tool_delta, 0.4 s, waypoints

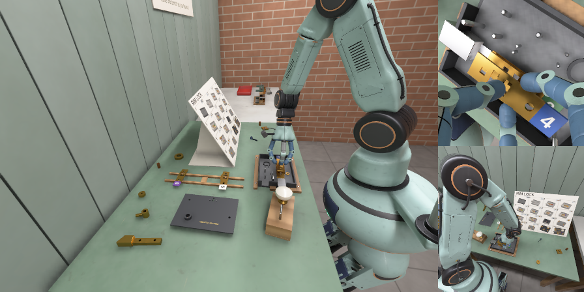R 230 470 676, -9 93 -36, 17 37 91, 22, tips 0 -15 144, 21 8 146, -19 7 146. Base. Camera 524, -3 49 87, 100 6 0

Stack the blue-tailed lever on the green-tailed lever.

R499503508500500500485t500500500i490498497m510499496 B500500500
